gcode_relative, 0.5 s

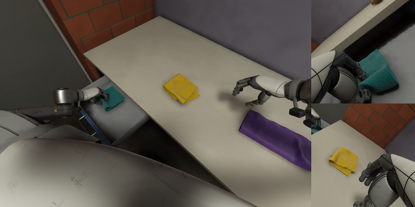R 533 -193 987, 9 13 -99, 57 81 16, 45, tips 14 20 134, 25 81 135, 6 81 135, -12 82 131. L 413 509 730, 16 -8 -98, -91 39 -18, 13, tips 16 -38 134, 25 -66 135, 6 -67 135, -12 -66 131. Base. Head 22 58. Camera 117 26 1431, 49 20 -85, 37 -93 0

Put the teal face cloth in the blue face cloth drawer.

T1 G91 G1 X0.0 Y0.0 Z0.0 A0.0 B0.0 C0.0 S44.7
T2 G91 G1 X-4.7 Y2.0 Z0.7 A0.0 B0.0 C0.0 S33.3
T2 M100 (thumb) -1.3 7.0 -0.1
T2 M100 (index) -0.1 -8.7 1.0
T2 M100 (middle) 0.3 -7.4 0.2
T2 M100 (ring) 0.0 -5.8 0.2
